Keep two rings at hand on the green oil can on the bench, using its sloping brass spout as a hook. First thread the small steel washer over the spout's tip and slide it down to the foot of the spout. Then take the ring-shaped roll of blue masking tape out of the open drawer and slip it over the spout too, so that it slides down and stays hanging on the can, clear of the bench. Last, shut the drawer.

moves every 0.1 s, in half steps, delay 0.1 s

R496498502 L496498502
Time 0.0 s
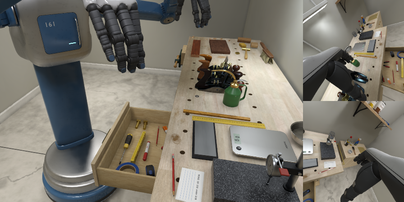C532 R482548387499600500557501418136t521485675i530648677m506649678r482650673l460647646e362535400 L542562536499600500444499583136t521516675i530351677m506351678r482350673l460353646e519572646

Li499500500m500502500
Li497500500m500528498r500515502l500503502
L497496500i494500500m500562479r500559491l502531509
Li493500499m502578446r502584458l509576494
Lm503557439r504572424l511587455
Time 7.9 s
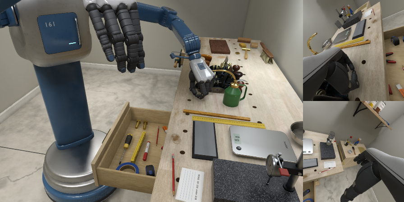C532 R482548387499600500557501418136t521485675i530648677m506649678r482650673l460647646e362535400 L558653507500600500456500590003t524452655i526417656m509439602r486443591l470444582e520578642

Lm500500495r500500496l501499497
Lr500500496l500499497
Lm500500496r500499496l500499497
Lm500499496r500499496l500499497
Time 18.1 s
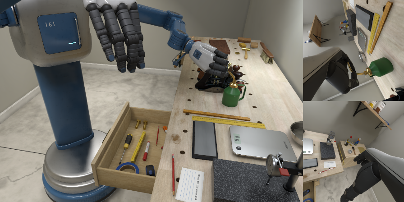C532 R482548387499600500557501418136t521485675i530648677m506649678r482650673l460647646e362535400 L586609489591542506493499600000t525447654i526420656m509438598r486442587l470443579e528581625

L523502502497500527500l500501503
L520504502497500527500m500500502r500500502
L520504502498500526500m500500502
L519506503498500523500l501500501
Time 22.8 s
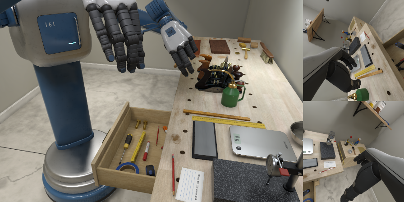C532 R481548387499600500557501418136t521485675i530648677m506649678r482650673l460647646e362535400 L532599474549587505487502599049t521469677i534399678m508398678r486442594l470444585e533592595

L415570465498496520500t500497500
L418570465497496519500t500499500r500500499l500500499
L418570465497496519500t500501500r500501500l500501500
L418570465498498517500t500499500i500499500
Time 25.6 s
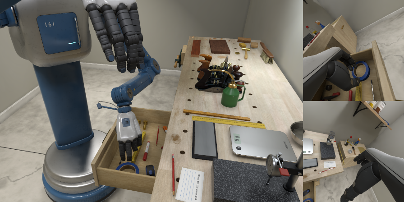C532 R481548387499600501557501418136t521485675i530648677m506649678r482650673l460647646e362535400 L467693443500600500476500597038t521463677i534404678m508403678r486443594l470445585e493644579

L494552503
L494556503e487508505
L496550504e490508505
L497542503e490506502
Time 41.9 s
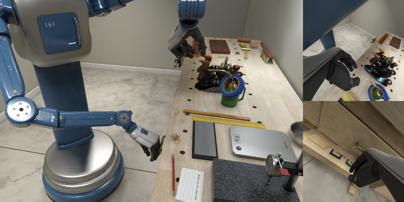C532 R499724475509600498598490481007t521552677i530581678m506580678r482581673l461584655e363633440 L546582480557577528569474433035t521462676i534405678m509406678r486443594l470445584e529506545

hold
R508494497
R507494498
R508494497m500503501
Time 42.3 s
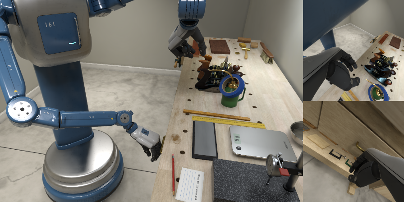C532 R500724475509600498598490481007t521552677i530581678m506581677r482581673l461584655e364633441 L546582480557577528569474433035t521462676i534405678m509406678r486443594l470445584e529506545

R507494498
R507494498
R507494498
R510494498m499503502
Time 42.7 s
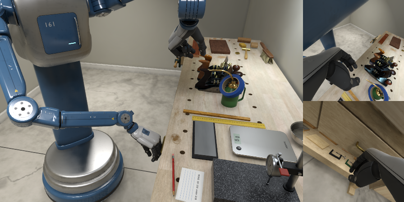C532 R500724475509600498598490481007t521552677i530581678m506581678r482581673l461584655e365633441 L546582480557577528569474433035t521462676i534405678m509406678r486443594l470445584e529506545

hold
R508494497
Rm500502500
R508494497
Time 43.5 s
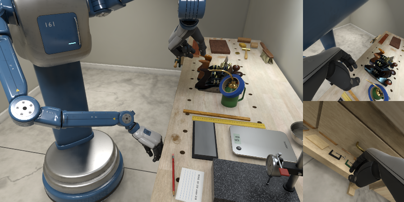C532 R502724474509600498598490481007t521552677i530581678m505580678r482581673l461584655e366632442 L546582480557577528569474433035t521462676i534405678m509406678r486443594l470445584e529506545

R508494497m500503501
R510494498
R510494498m500504501 L497498500
R511494497m500505502
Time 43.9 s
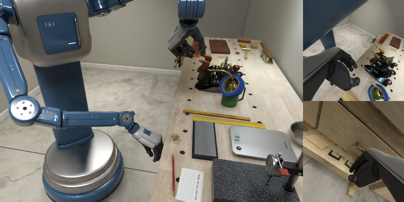C532 R503724474511599498598489481006t521552677i530581678m506579677r482581673l461584655e366633442 L546582480557577528569474433035t521462676i534405678m509406678r486443594l470445584e529506545

R511492497
R499498501500500500500m500506502
Rm500507501
hold
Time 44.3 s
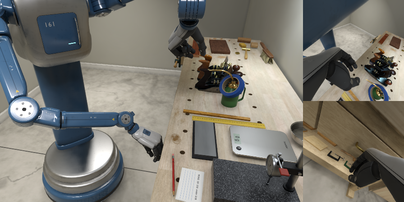C532 R503725474514599497597486480008t521552677i530581678m506583679r482581673l461584655e365634443 L546582480557577528569474433035t521462676i534405678m509406678r486443594l470445584e529506545

Rm500499499
Rm500499500
Rm500498500 L496496502
R496494499t500497500i500502500m500502500r500503500l500503500
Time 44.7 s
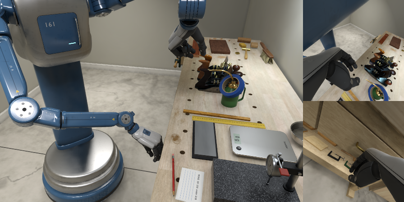C532 R503725475513599498597487481008t521552677i530581678m506581678r482581673l461584655e365634443 L546582480557577528569474433035t521462676i534405678m509406678r486443594l470445584e529506545

R479492502t500494500i500506501m500507500r500507500l500507500 L497498500
R458488507t500490500i500509501m499512500r500510500l500510500
R431480513t500489500i500511500m500513500r500511500l500511500
R416470518t500491500i500509500m500508500r500508500l500508500e438502467
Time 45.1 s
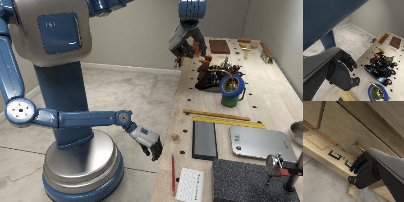C532 R498723475512599498597488481023t521545677i530588678m506590678r482589673l461592655e362634441 L546582480557577528569474433035t521462676i534405678m509406678r486443594l470445584e529506545

R411458516e435494462
R416448518i500502500r500502500 L496496502
R420442516
R423442516
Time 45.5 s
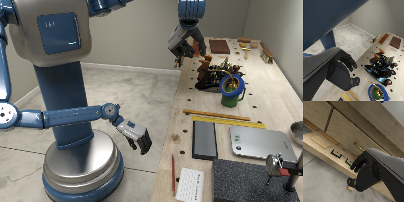C532 R481714478512599497597487481036t521538677i530595678m506595678r482596673l461598655e348634434 L546582480557577528569474433035t521462676i534405678m509406678r486443594l470445584e529506545

R424444514
R430448514e456482471
R445462512
R465474508
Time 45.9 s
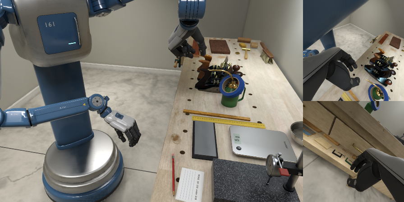C532 R467703481512599497597487481036t521538677i530595678m506595678r482596673l461598655e335633429 L546582480557577528569474433035t521462676i534405678m509406678r486443594l470445584e529506545

R483488504
hold
hold
hold
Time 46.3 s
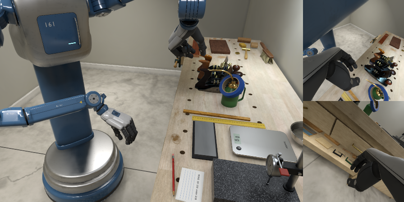C532 R464701482511599498597488481036t521538677i530595678m506595678r482596673l461598655e333632427 L546582480557577528569474433035t521462676i534405678m509406678r486443594l470445584e529506545

hold
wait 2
R496496502
hold
R496496502
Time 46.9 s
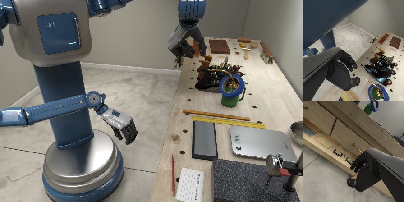C532 R464701482511599498598489481036t521538677i530595678m506595678r482596673l461598655e333631427 L546582480557577528569474433035t521462676i534405678m509406678r486443594l470445584e529506545

hold
hold
hold
hold
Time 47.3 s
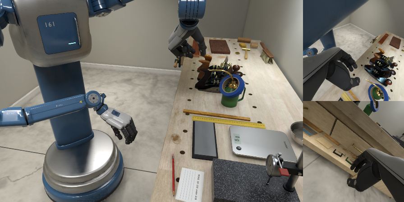C532 R464701482511599498597489481036t521538677i530595678m506595678r482596673l461598655e333631427 L546582480557577528569474433035t521462676i534405678m509406678r486443594l470445584e529506545

hold
hold
hold
hold
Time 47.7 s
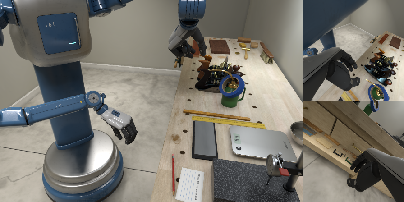C532 R464701482511599498598489481036t521538677i530595678m506595678r482596673l461598655e333631427 L546582480557577528569474433035t521462676i534405678m509406678r486443594l470445584e529506545

done
